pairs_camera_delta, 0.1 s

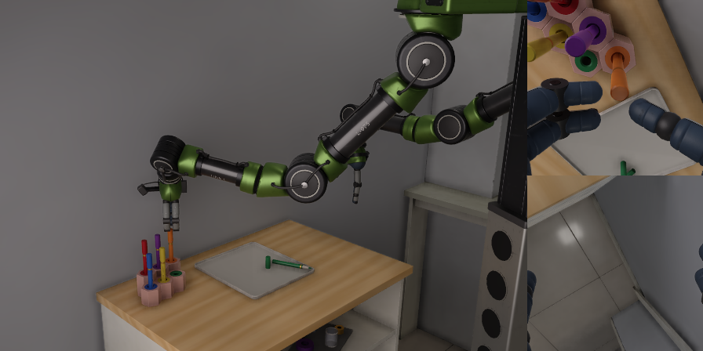R 267 35 1960, -23 83 50, -38 -55 74, 126, tips 0 -75 146, 12 73 147, -12 73 147. L -245 141 1590, -1 95 30, -13 -30 94, 19, tips 0 19 130, 12 -18 131, -12 -17 131. Base. Camera 781, 1 -95 -31

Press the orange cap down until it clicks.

R: position x=+0 y=+0 z=+0 thumb thumb_x=+0 thumb_y=+0 thumb_z=+0 index index_x=+0 index_y=+0 index_z=+0 middle middle_x=+0 middle_y=+0 middle_z=+0 | L: position x=-2 y=+2 z=-10 rotation rx=+0.0 ry=+0.0 rz=-0.1 grip=-1 thumb thumb_x=+0 thumb_y=+0 thumb_z=+0 index index_x=+0 index_y=+0 index_z=+0 middle middle_x=+0 middle_y=+0 middle_z=+0 | base forward=+0 left=+0 turn_left=+0.0
